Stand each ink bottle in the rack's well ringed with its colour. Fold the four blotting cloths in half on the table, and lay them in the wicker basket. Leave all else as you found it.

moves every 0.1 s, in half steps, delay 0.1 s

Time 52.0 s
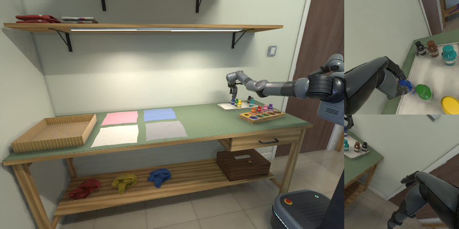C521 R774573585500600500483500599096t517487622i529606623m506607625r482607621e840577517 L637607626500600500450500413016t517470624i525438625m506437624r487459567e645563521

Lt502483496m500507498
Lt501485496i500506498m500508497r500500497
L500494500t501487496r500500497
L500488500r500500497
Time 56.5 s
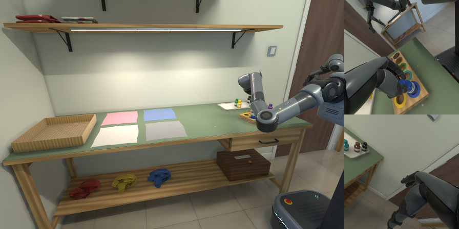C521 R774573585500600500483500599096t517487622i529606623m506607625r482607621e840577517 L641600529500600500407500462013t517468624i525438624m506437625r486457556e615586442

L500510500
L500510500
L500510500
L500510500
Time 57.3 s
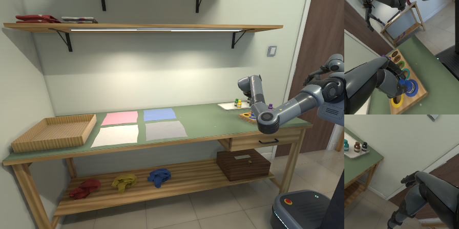C521 R774573585500600500483500599096t517487622i529606623m506607625r482607621e840577517 L641605529500600500407500462013t516468624i525438624m506437625r486457556e616588441

L500510500
L500508500
L500498500
hold
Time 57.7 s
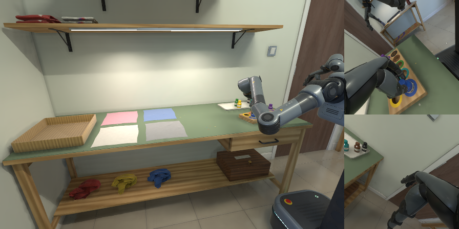C521 R774572584500600500483500599096t517487622i529606623m506607625r482607621e840577517 L641606529500600500407500462013t516468624i525439624m506438624r486457556e616588441

hold
hold
hold
hold
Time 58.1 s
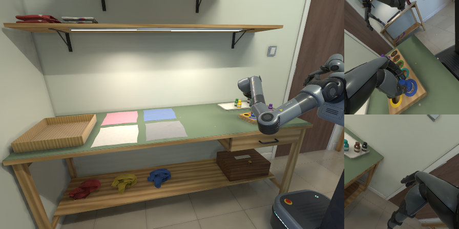C521 R774573584500600500483500599096t517487622i529606623m506607625r482607621e840577517 L641606529500600500407500462014t516468624i525439624m506438624r486457556e616588441

L499500502t501490497i500503499m500506497
Lt501500500i500501500m500501500
Lt500501500i500499500m500499500
Lt500501500i500498500m500498500
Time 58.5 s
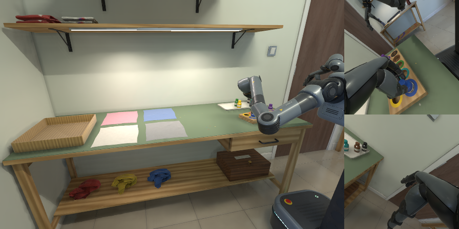C521 R774573584500600500483500599096t517487622i529606623m506607625r482607621e840577517 L641605529500600500407500462016t516470624i525438624m506437624r486457556e616588441

Lt500501500i500498500m500498500
Lt500502500i500497500m500498500
Lt500510499i501490500m500492500r500501504
Lt500511499i501489500m500491500r500503506
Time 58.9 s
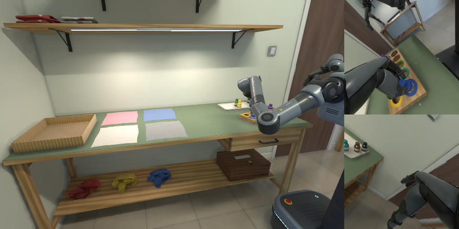C521 R774573585500600500483500599096t517487622i529606623m506607625r482607621e840577517 L640606529500600500407500462025t516474624i525433624m506432624r486457557e616588441

Lt500508500r500503507
Li500498500r500501505
Lr500500504
hold
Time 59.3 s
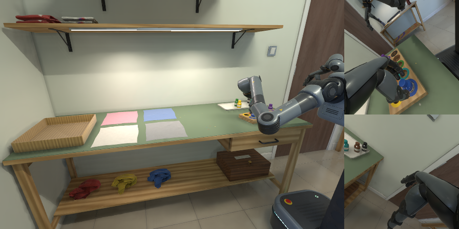C521 R774573585500600500483500599096t517487622i529606623m506607625r482607621e840577517 L640606529500600500407500462040t516482624i526425624m506426624r487460565e616588441

Lr500500502
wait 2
L500494500
L501484498
L501470498
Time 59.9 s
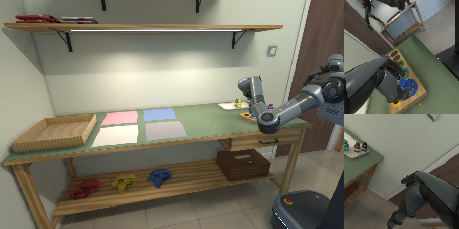C521 R774573585500600500483500599096t517487622i529606623m506607625r482607621e840577517 L640605529500600500407500462040t516482624i526426624m506426624r487460567e616588441

L501460503
L500450520499496502500
L501450539500492500500
L502468568498486499500
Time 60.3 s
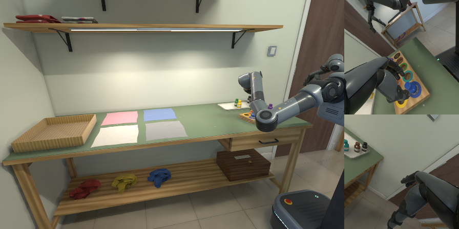C521 R774572584500600500483500599096t517487622i529606623m506607625r482607621e840577517 L641595532499600500408500461040t516482624i526426624m506426624r487460567e613584448

L501488590498482499500
L501496600500480500500
L501500600503480499500
L501500600503480499500
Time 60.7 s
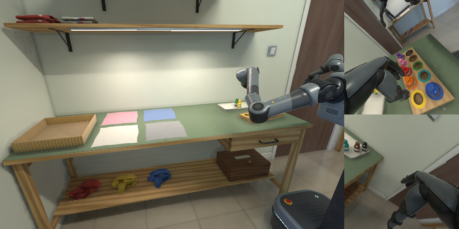C521 R774573585500600500483500599096t517487622i529606623m506607625r482607621e840577517 L641592551500600499414499449040t516482624i526426624m506426624r487460567e611579464

L503500601502478501500
L503500601502478501500
L503500601504480502500
L503500601504480500500
